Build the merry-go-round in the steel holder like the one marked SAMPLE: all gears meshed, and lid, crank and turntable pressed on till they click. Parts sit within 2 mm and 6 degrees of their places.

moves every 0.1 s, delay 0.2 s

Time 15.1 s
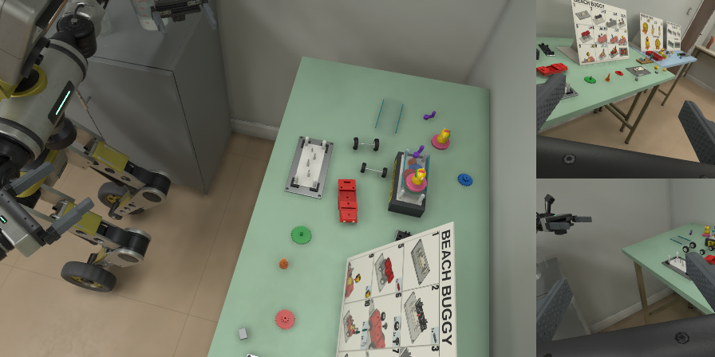C559 R413664347565507576576496435110e338721301 L455674457541507409410487459110e381691553

hold
R500497500 L500497500
R500491500e500491500 L500491500e500491500
R500482500e500482500 L500483500e500482500
R500476500e500476500 L500476500e501478500
R500474500e500474499 L500473500e502478500
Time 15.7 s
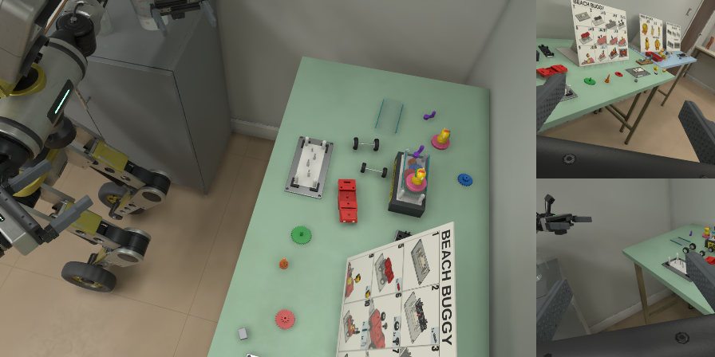C559 R413661347565507576576496435110e338719301 L455671457541507409410487459110e381690553

R500476500e500476499 L500475500e501477500
R500479500e500479500 L500479500e500479500
R500482500e500483501 L500483500e498479500
R500489500e500489502 L500489500e497482500
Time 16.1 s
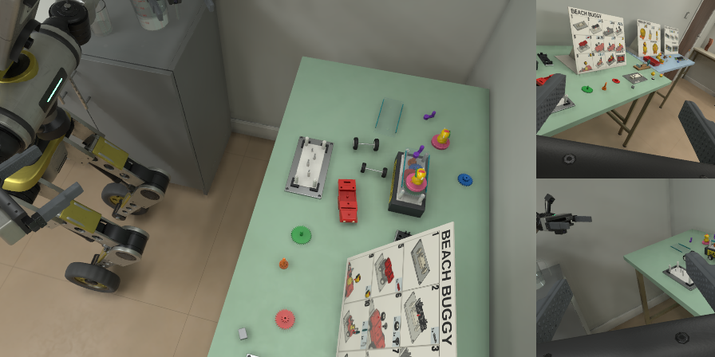C559 R413651347565507576576496436110e338708300 L455660457541507409410487459110e381680553

hold
hold
hold
hold
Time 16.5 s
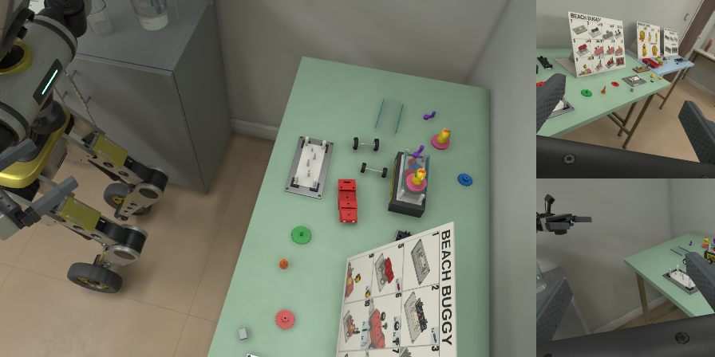C559 R413647346565507576576496435110e338704301 L455656457541507409410487459110e381673553

hold
B503500497
B513500490
B527500480
B540499470
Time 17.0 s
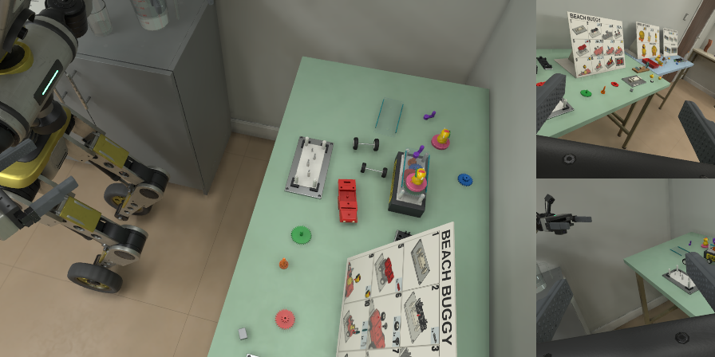C559 R413647346565507576576496435110e338704301 L455656457540507409410487459110e381674553

L502501498 B551498461
R500500499 B558497455
B562497453
B561498453
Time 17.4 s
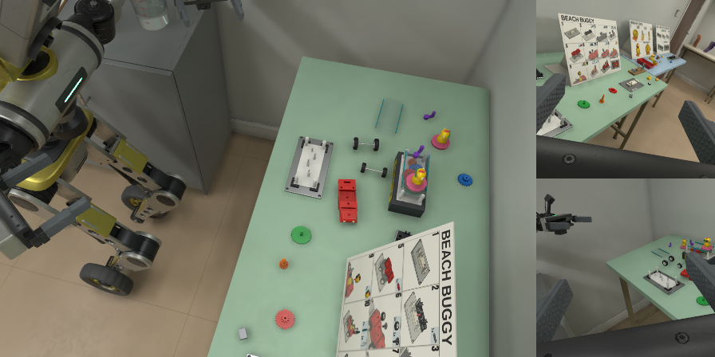C559 R423647336572507569569496428110e343704298 L476656441531507405406487468110e407674546

B557498455
B551498460
B541498468
B528499478
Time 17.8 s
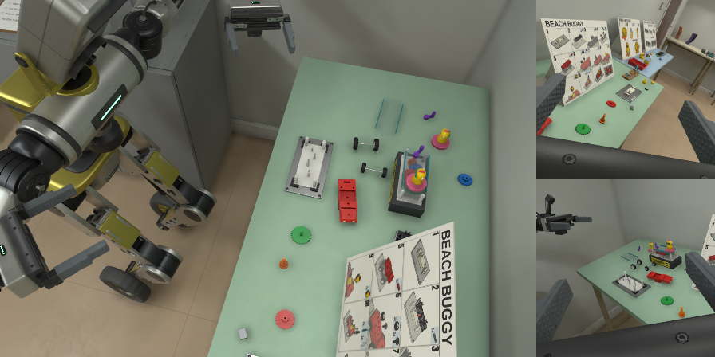C559 R435647320581507558559496419110e350704294 L502656417518507402403487482110e449674530

B514500489
R499499502 L498499502
L499499502
R500500500
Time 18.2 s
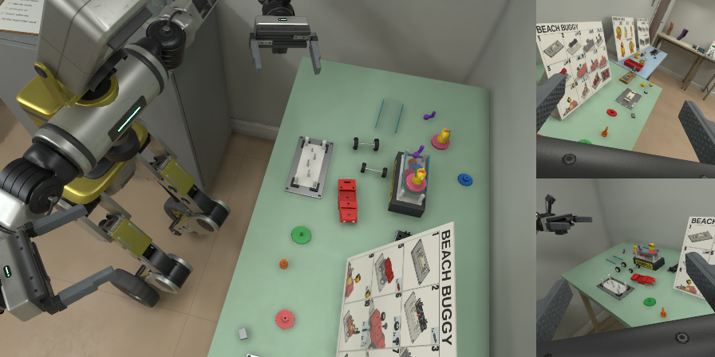C559 R439647312584507554554496416110e354704291 L511656406512507401402487487110e469674519

hold
hold
hold
R500501500 L500501500
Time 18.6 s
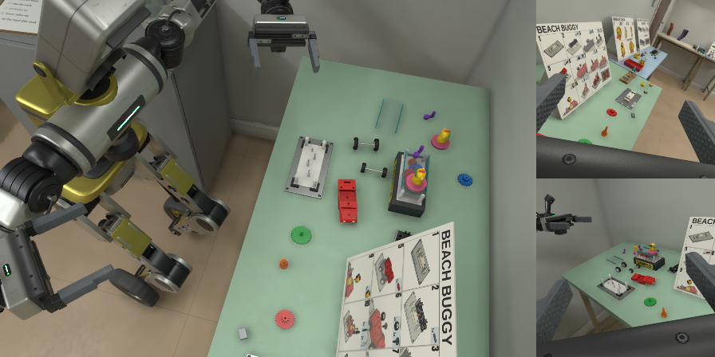C559 R439647313584507554554496416110e354703291 L511656406512507401402487487110e468674520

R500506500e500506500 L500506500e500506500
R500514500e500513500 L500513500e500514500
R500521500e500521500 L500521500e500520500
R500525500e500525501 L500526500e499522501
R500526500e500526501 L500526500e498522501
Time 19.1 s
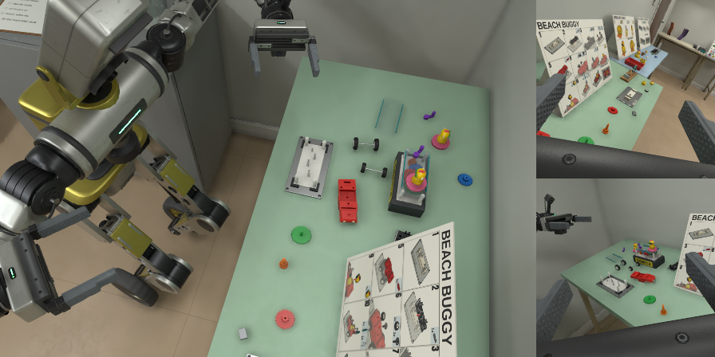C559 R439651313584507554554496416110e354706291 L511660406512507401402487487110e468676520

R500525500e500524501 L500524500e499522500
R500521500e500521499 L500521500e500523500
R500513500e500514497 L500514500e502521499
hold
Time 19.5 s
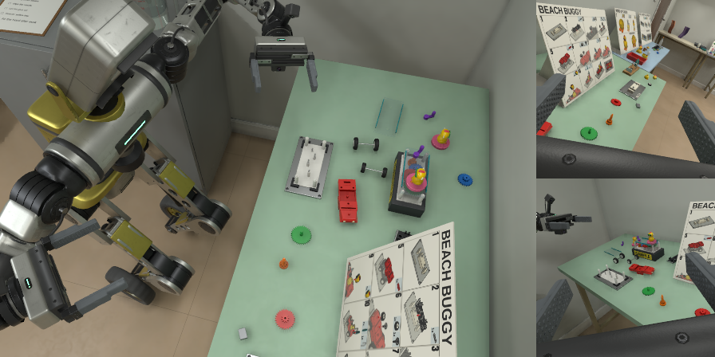C559 R439661313584507554554496416110e354717292 L511670406512507401402487487110e467686520

hold
hold
L500501500
hold
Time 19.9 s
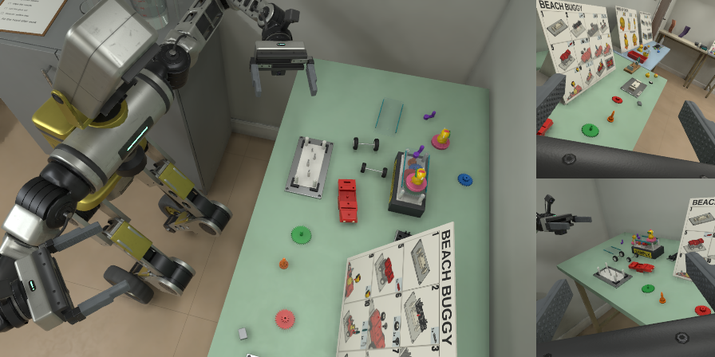C559 R439664313584507554554496416110e354721291 L511674406512507401402487487110e468691520

L501501498
L505501493501500500500
L508504485504499501494
L508508477508498502500
L507512471510497502484
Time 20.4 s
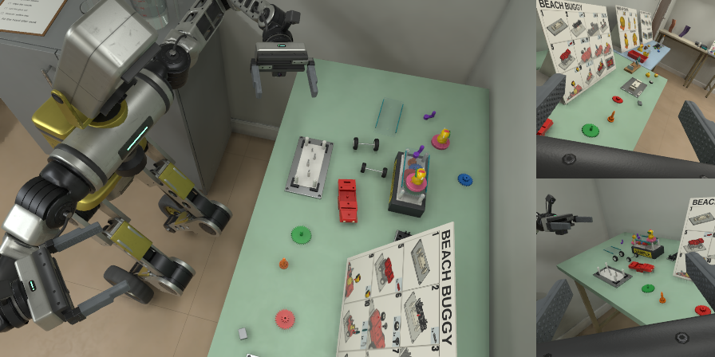C559 R439664313584507554554496416110e354721291 L511674406512507401402487487110e470691519

L507516466513496503500e547517466
L505518461515495503487
L502520459517494503500
L500522460517494504487
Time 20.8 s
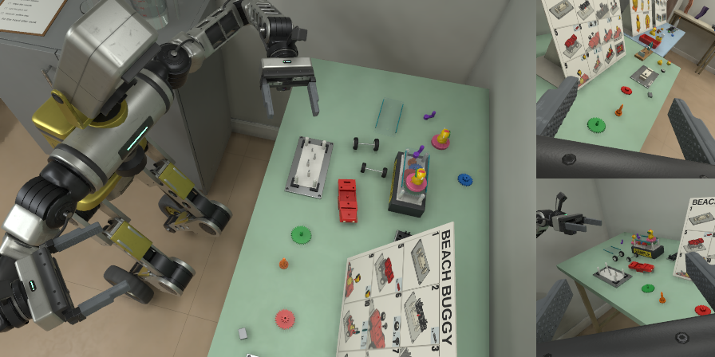C559 R439664313584507554554496416110e354721291 L515679393515522404403486482088e487698508

L499523461517494504500
L497523461517495503487
L496523461517495503500
L495524462517495503497
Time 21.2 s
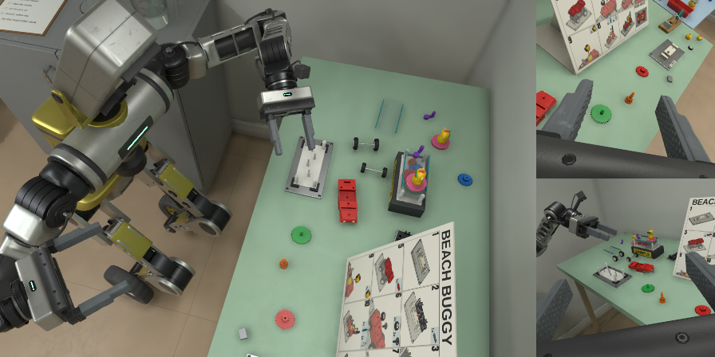C559 R439664313584507554554496416110e354721291 L515688376520546414405487471062e505698486

L495525462517495503500
L495525463517495504500
L494527464517495504500
L494528464516495503500
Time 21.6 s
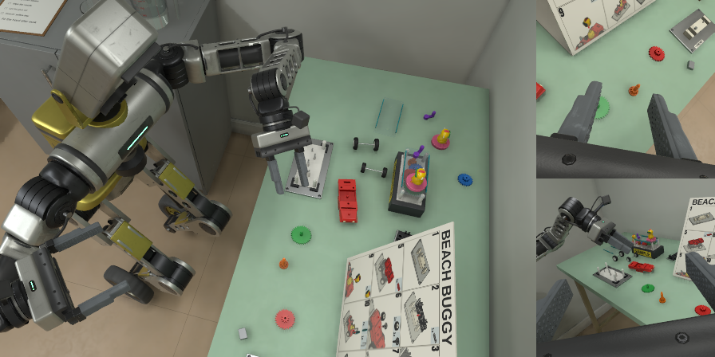C559 R439664313584507554554496416110e354721291 L513698359523568430408491461046e513693461

L494530466516495503500
L495532470515495503500
L496531478511497502500
L497528486506498501500
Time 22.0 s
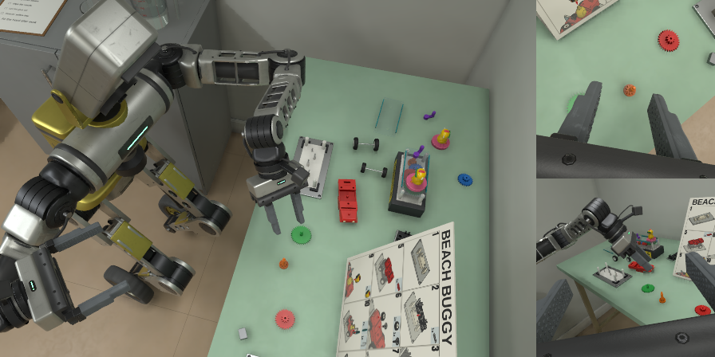C559 R439664313584507554554496416110e354721291 L511711343523584451412497453046e512689437

L499522493503499501500
L500516497
L500509499
L500504500
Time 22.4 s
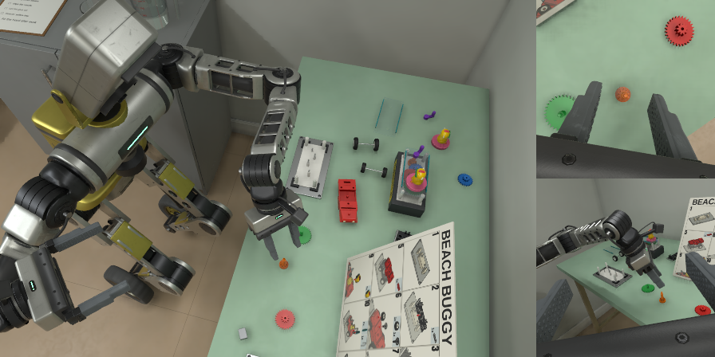C559 R439664313584507554554496416110e354721291 L510722337523590462414500449046e509691426

hold
L500501500
hold
hold
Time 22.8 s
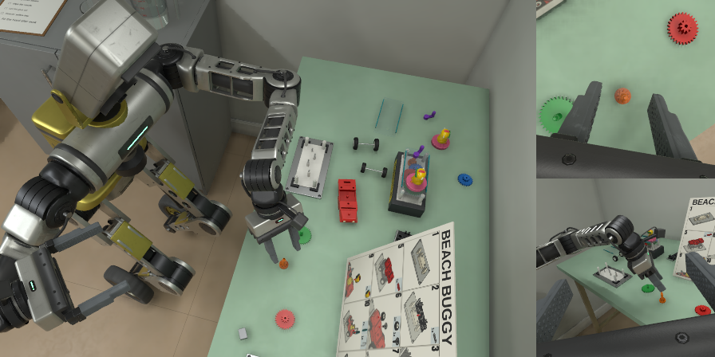C559 R439664313584507554554496416110e354721291 L510725336522590462414500449046e509693426

L499507499500500500486
L498516498500500500474
L499521498
L499521499
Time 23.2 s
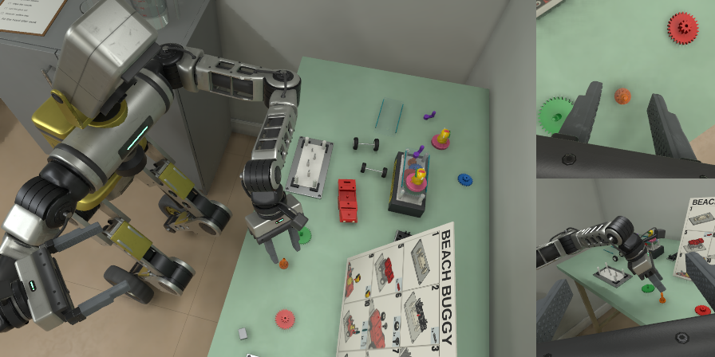C559 R439664313584507554554496416110e354721291 L510726336522590462414500449033e509693426

L500518500
L500512500
L500506500
L500502500500500500503
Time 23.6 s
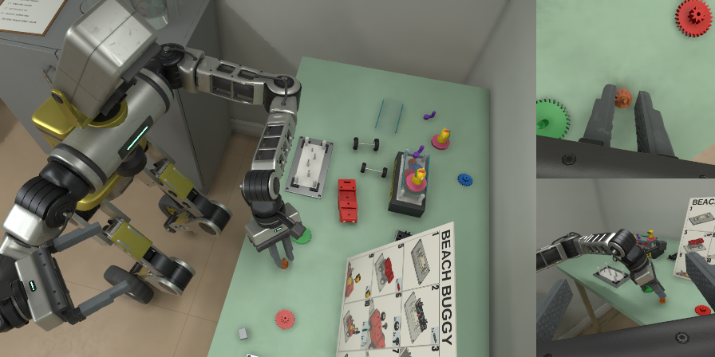C559 R439664313584507554554496416110e354721291 L510735335522590462414500449020e509698426

hold
L500499500500500500478
L500499500
hold
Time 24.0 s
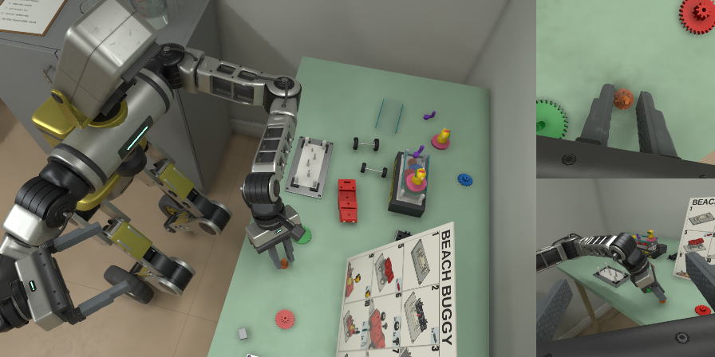C559 R439664313584507554554496416110e354721291 L510737335522590462414500449023e509698426

hold
L500499500
L500494500
L500487500
L500480500
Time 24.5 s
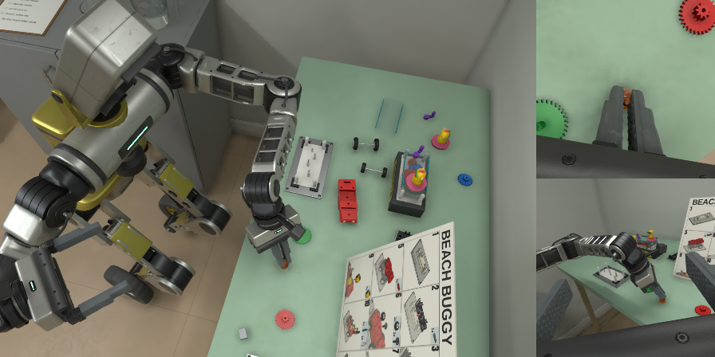C559 R439664313584507554554496416110e354721291 L510736335522590462414500449007e509698426

L500478500
L500485500
hold
hold
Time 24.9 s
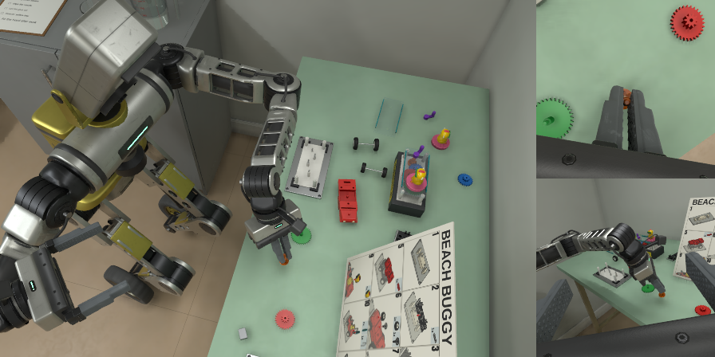C559 R439664313584507554554496416110e354721291 L510729335522590462414500449007e509694426

L501492502
L502484506500498500500
L505478518500496500500
L508477530500494500500
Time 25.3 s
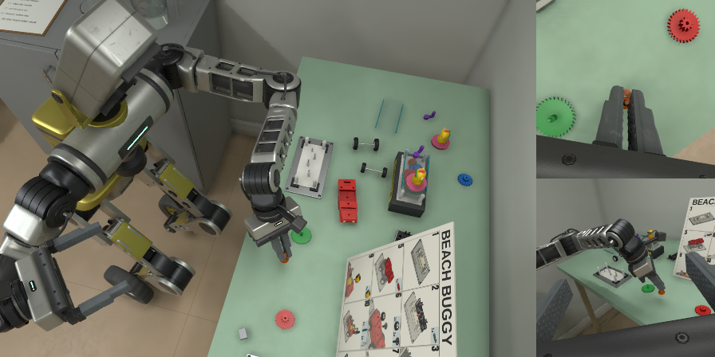C559 R439664313584507554554496416110e354721291 L510726336522590462414500449007e509693426

L512479541500492500500
L514484548500491500500
L514487551500491500500e506493544
L514490552500491500500
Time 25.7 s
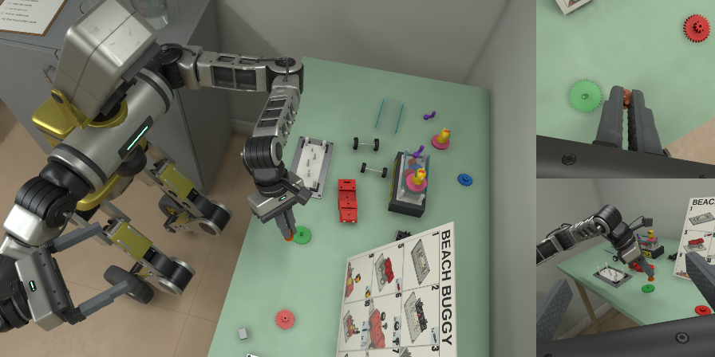C559 R439664313584507554554496416110e354721291 L512718345525590463417500444007e511689435

L514492552501491501500
L515494553501491501500
L515496553501491500500
L514497553500491500500
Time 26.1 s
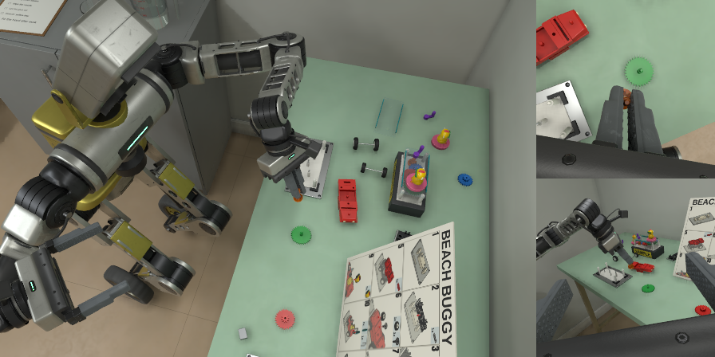C559 R439664313584507554554496416110e354721291 L519712370530589467427500432007e513688455

L514499552500491500500
L515501552501492500500
L514506550501492500500
L513510546500492500500
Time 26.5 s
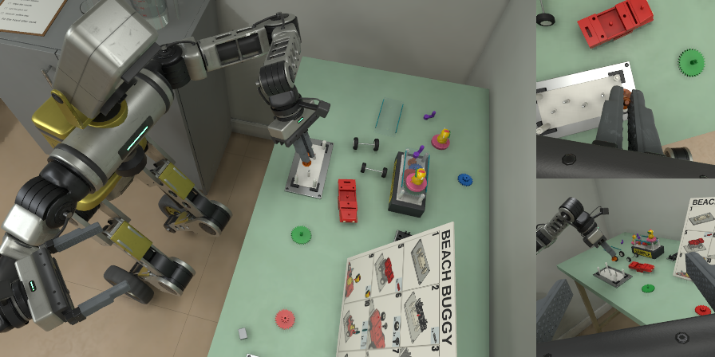C559 R439664313584507554554496416110e354721291 L524711390534589471436499424007e509689475

L510516535500494500500
L506520523501496501500
L503518512
L501514504500499500500
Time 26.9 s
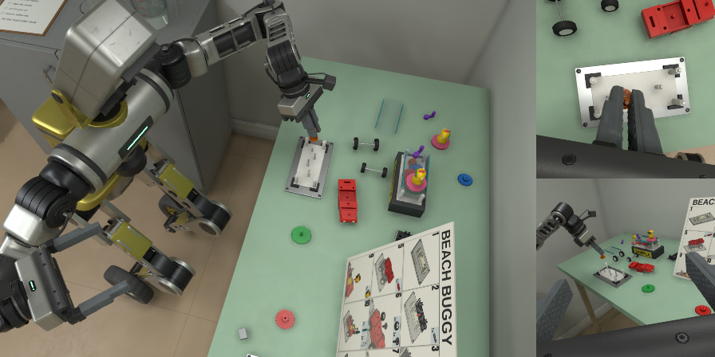C559 R439664313584507554554496416110e354721291 L530715412537589475445500416007e501693492

L500509500
L500504500
hold
hold
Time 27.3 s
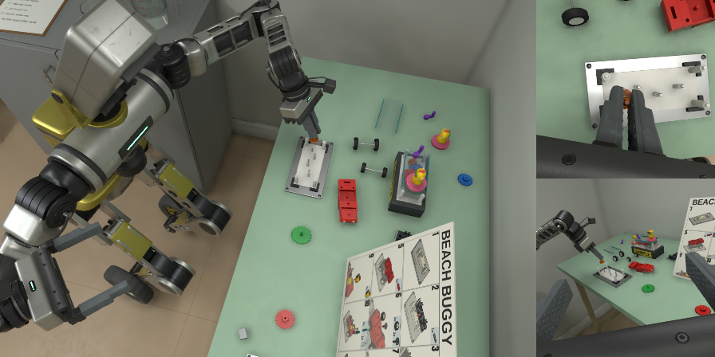C559 R439664313584507554554496416110e354721291 L530721415538590476447500415007e499695495

hold
L499503500
L499507499
L500511499
L500513500
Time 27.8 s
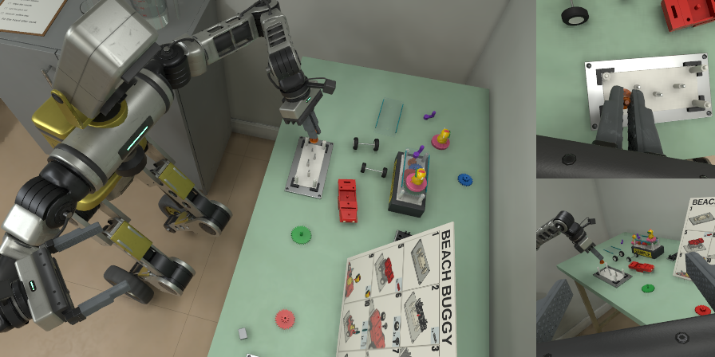C559 R439664313584507554554496416110e354721291 L530722415537590476447500415007e499695495

L500513500
L500512500
L500509500
L500506500
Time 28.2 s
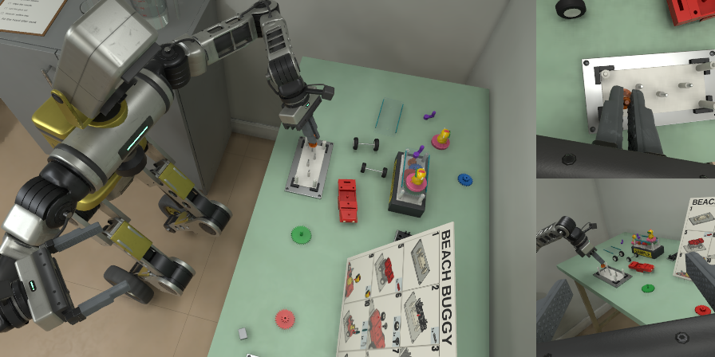C559 R439664313584507554554496416110e354721291 L530727415537590476447500415007e498697496

hold
hold
hold
hold
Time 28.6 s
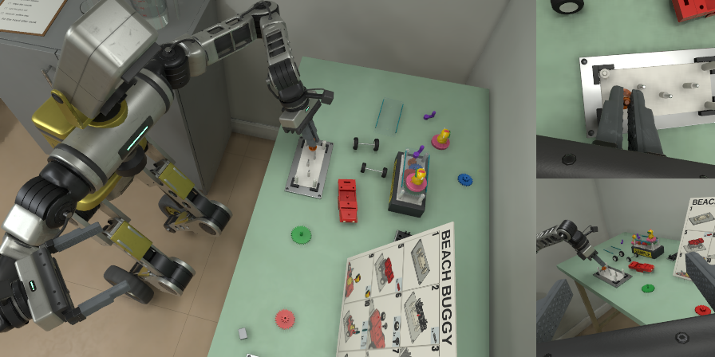C559 R439664313584507554554496416110e354721291 L530730415537590476447500415007e498698497

L500501501
L500503501
L500504500
L500504500
L499504500
L499505500
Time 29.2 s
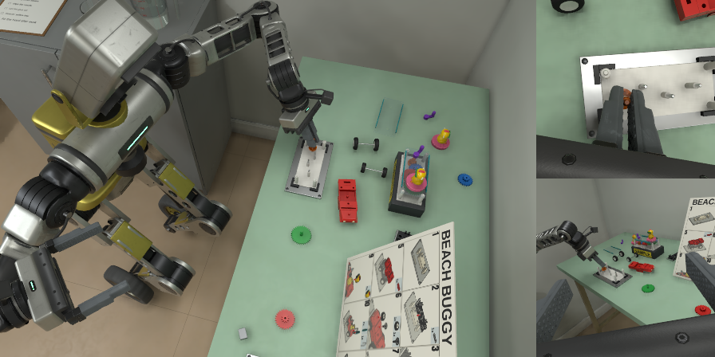C559 R439664313584507554554496416110e354721291 L530731415538590476447500415007e498698497

L500504500
hold
hold
hold
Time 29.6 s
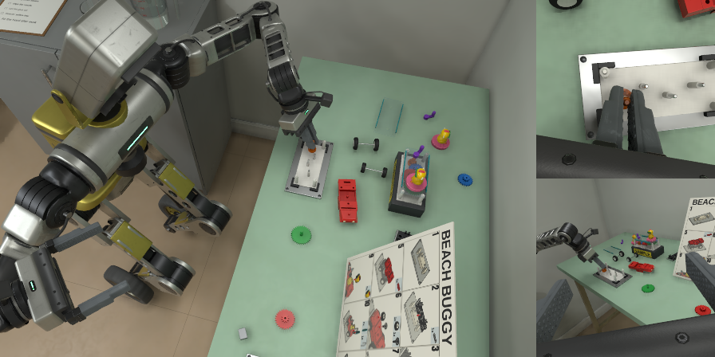C559 R439664313584507554554496416110e354721291 L530733415538590476447500415007e498699497

L500501500
L500502500
L500503500
L500502500500500500514
L500501500500500500505e500496500
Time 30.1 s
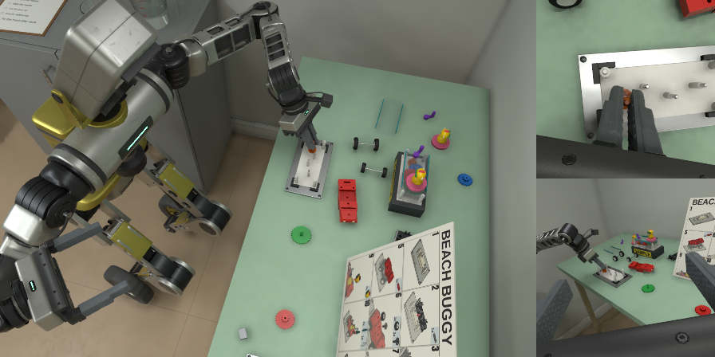C559 R439664313584507554554496416110e354721291 L530733415537590476447500415007e497699497

L500500500
hold
L500499500
L500493500
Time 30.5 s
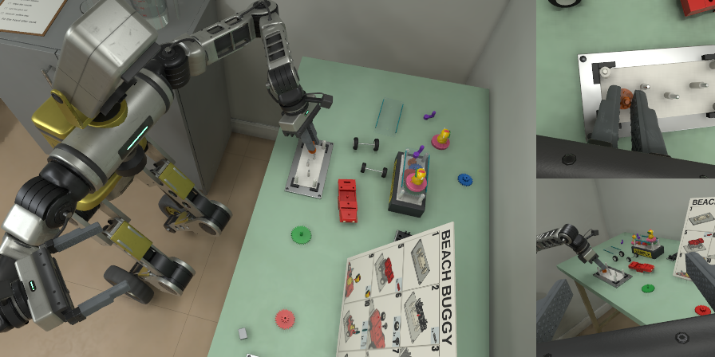C559 R439664313584507554554496416110e354721291 L530734415537590476447500415012e497698498

L500486500
L500482500
L501481500
L504478505500498500500
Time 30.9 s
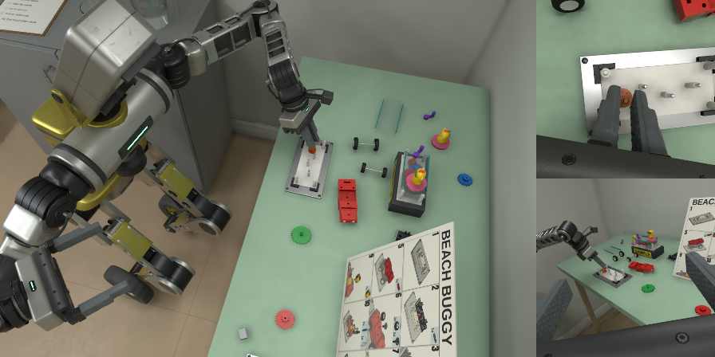C559 R439664313584507554554496416110e354721291 L530730415537590476447500415012e498697497

L510476511500495500508
L520476523500492500500
L529478533500490500516
L533483540500489500500
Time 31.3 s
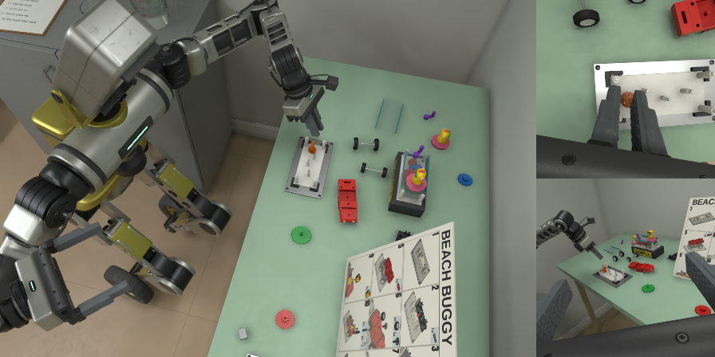C559 R439664313584507554554496416110e354721291 L532721417538590478450500413012e498695497

L535486541501489500507
L536490542501489500500
L536492542500488500507
L536494542500488500500
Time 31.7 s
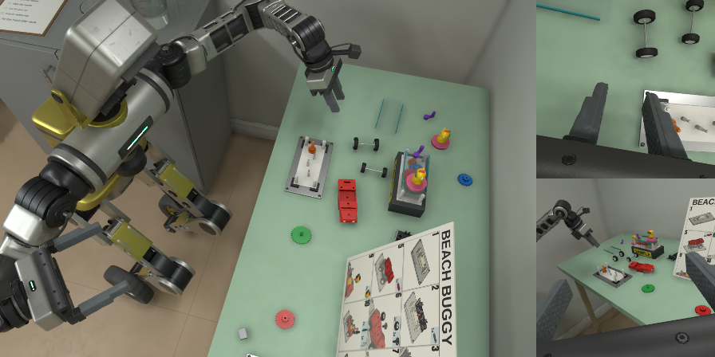C559 R439664313584507554554496416110e354721291 L548713435541590485466500406035e494694501

L536495542501489500504
L536496542501489500500
L536497542500489500500e502496497
L537499542500489500500e505495494
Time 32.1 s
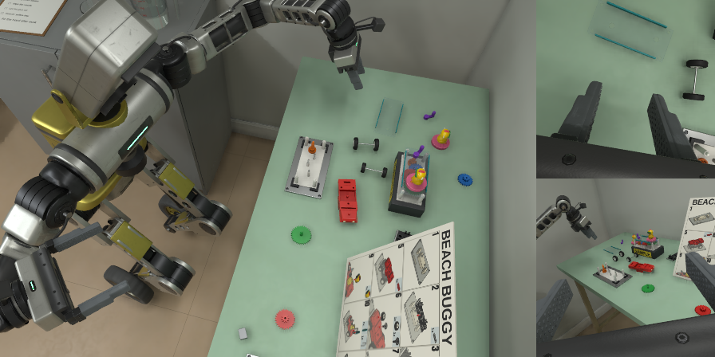C559 R439664313584507554554496416110e354721291 L561711451542590491480500402046e493694503

L536501542500489499500
L535504540501489499500
R500500500 L533507538501490499500
L527512530501491500500
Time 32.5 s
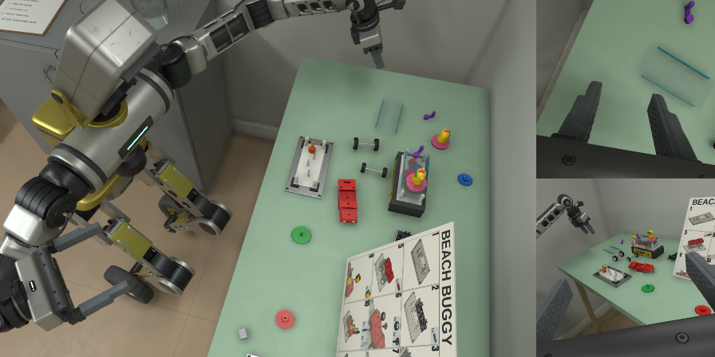C559 R439664313584507554554496416110e354721291 L578710472543590499499499400046e495692500

L520515522500493500500
L513515513500496499500
L506512506
L502508502
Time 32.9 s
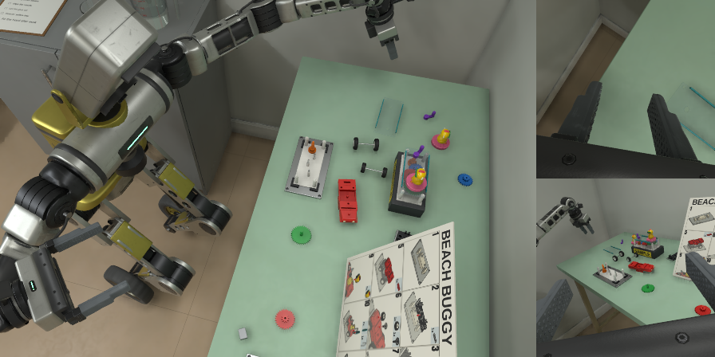C559 R439664313584507554554496416110e354721291 L588716485542591504510499401046e499692495

L501504500
hold
hold
B500500499
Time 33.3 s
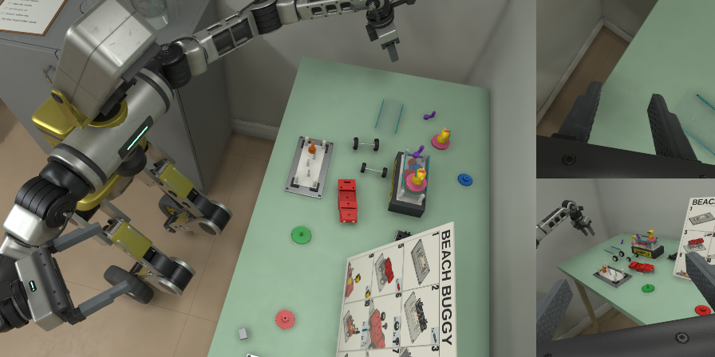C559 R439664313584507554554496416110e354721291 L589719485543590504511500401046e499693495

B505500491
B515500476
L501500498 B526499459
R501501499 L502501497 B535498445
R499501499 L501500497 B540498436
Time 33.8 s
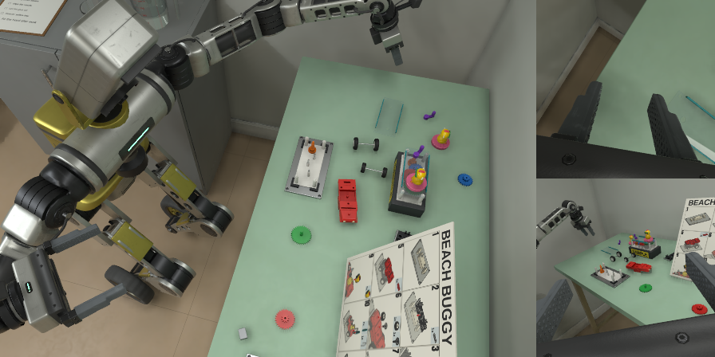C559 R438664311586507551551496414110e352721291 L593718479543590503508499400046e504693491

B542498433
B541497435
B537497441
B530498452
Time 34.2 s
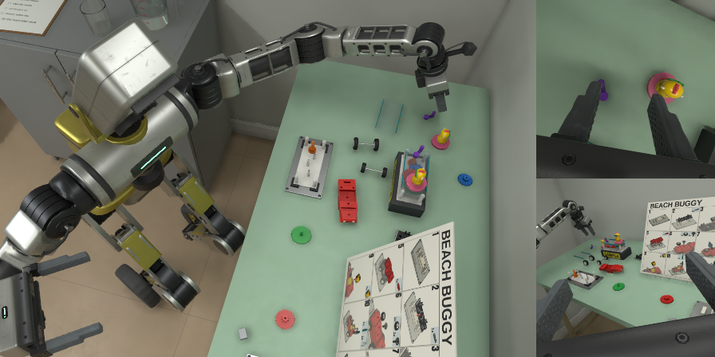C559 R433665296594507535535496406110e346721293 L617719433542590495489499401046e531693462

R500499501 B520500467
L500500503 B509500485
R501499501 L500499504
L499499503
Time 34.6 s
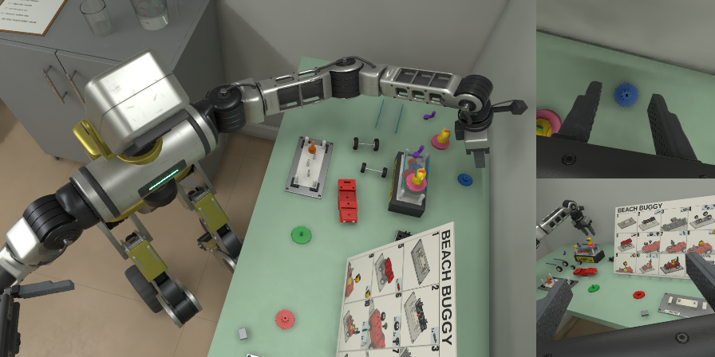C559 R428665285598507521521496402110e341721295 L629719393541591489475500403046e549693435

hold
hold
hold
L500508501
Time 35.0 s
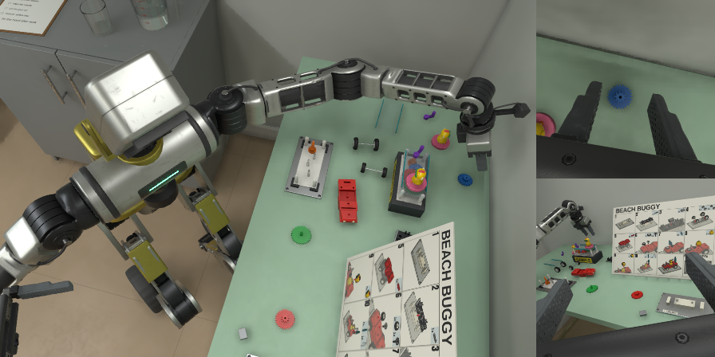C559 R428664285598507520521496402110e340721295 L629718393541590489475500403046e549693435

L500516502
L500523503
L500525502
L500521500
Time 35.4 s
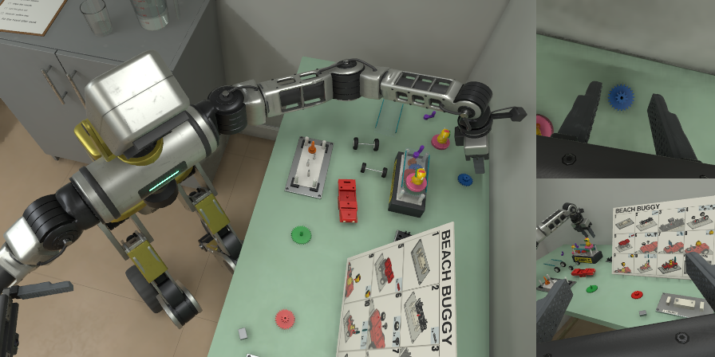C559 R428664285598507520521496402110e340721295 L629722393541590489475500403046e548694436

L500515498
L500508498
L500503500
hold
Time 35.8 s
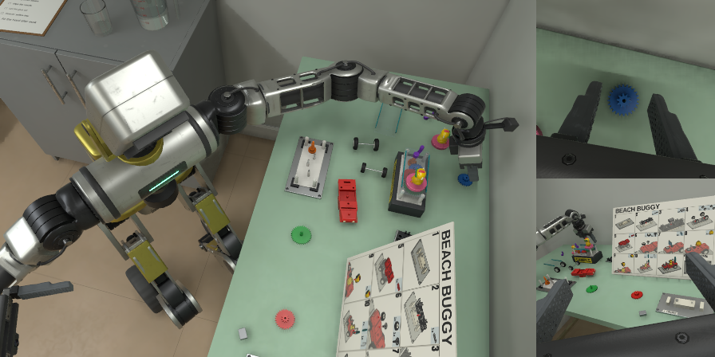C559 R428664285598507520520496402110e340721295 L629731393541590489475500403046e548697438

hold
L500500500
hold
L500500500500500500496
L500501499501498501500
L500502499501495501495
L500503499500491501500
